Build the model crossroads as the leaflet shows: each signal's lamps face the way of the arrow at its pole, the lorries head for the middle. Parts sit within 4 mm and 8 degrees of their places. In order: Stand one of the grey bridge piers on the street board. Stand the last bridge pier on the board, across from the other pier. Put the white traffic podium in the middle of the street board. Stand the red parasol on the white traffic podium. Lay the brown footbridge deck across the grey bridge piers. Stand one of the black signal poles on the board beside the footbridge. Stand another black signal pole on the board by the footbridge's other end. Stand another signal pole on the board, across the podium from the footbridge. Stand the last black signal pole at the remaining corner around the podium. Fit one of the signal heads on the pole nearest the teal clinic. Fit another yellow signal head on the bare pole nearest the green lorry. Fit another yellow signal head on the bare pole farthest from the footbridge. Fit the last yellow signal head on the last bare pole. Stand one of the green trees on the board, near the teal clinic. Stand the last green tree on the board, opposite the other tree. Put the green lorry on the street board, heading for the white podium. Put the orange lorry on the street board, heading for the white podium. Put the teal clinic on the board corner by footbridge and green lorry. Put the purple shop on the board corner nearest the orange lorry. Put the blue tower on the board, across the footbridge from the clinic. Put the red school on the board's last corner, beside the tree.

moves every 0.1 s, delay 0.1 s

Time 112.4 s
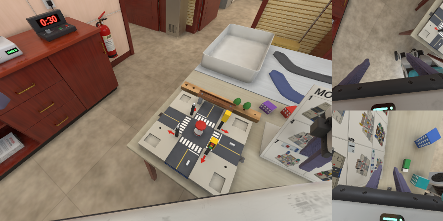C553 R607606281517598489446500416040e637538226 L409547288500600500599500513128e377489221

R535507464501499502500
R532508462502500502500
R531508461502500502500e470489445
R531507462502499503500
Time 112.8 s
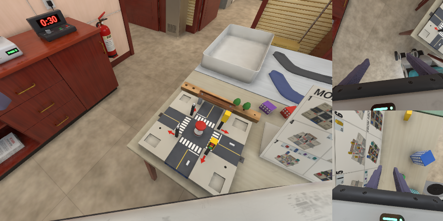C553 R623609265512599492446500416040e627542196 L409548288500600500599500513128e376490221

R528506468
R522505476501500502500
R519505480501500502500e489480487
R519505480501500501500e494447495
